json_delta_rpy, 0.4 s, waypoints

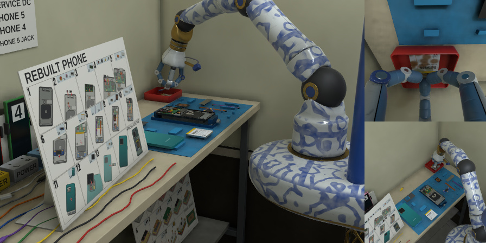R 652 -270 41, 30 0 -95, 48 86 15, 3, tips 0 -14 133, 9 6 133, -4 2 131. Base. Camera -145 1287 477, 41 -86 -31, -90 -43 0

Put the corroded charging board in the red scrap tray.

{"arm": {"position": {"x": 4.6, "y": 0.4, "z": -25.3}, "grip": 0.00, "thumb": {"thumb_x": 0.0, "thumb_y": 3.5, "thumb_z": -2.0}, "index": {"index_x": -3.3, "index_y": -5.2, "index_z": -2.9}, "middle": {"middle_x": 1.9, "middle_y": -0.2, "middle_z": -1.0}}, "base": {"forward": 0.2, "left": 0.0, "turn_left": 0.0}}
